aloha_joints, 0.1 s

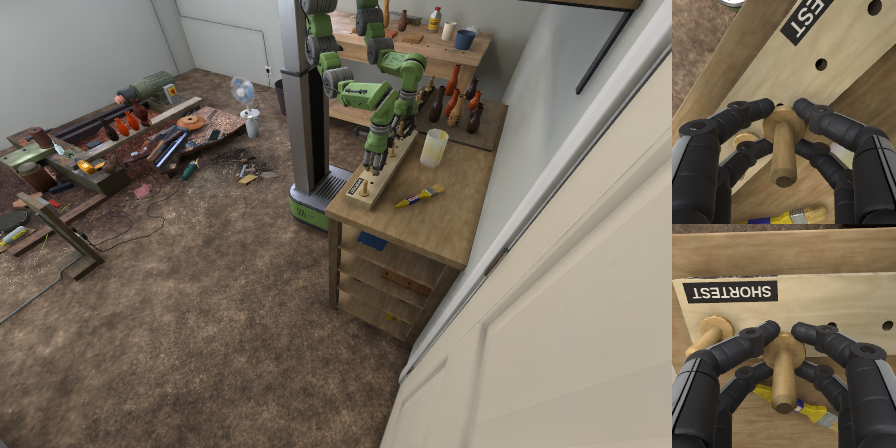R joints 36 6 49 54 127 140 0, 471 -478 894, 1 1 -100, -1 100 1, 8, tips 21 -10 145, 18 14 145, -18 15 145, -18 -16 146. L joints -46 34 21 49 133 130 39, 470 -208 895, 0 0 -100, 77 64 0, 14, tips 19 14 145, 18 -16 145, -18 -13 145, -18 13 145. Torso joints 730. Base. Camera 734 -1265 1514, -31 59 -75, 88 48 1
[-0.805, 0.600, 0.361, 0.849, 2.320, 2.272, 0.679, 0.11, 0.019, 0.014, 0.145, 0.018, -0.016, 0.145, -0.018, -0.013, 0.145, -0.018, 0.013, 0.145, 0.625, 0.109, 0.852, 0.946, 2.212, 2.443, -0.002, 0.07, 0.021, -0.010, 0.145, 0.018, 0.014, 0.145, -0.018, 0.015, 0.145, -0.018, -0.016, 0.146, 0.730, 0.000, 0.000, 0.000]

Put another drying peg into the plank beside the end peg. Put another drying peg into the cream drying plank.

[-0.812, 0.640, 0.297, 0.832, 2.382, 2.179, 0.745, 0.00, 0.017, -0.006, 0.135, 0.020, 0.015, 0.127, -0.015, 0.013, 0.131, -0.015, -0.016, 0.129, 0.641, 0.146, 0.779, 0.952, 2.265, 2.367, 0.045, 0.00, 0.019, 0.004, 0.138, 0.018, -0.008, 0.134, -0.018, -0.009, 0.134, -0.018, 0.009, 0.134, 0.730, 0.000, 0.000, 0.000]
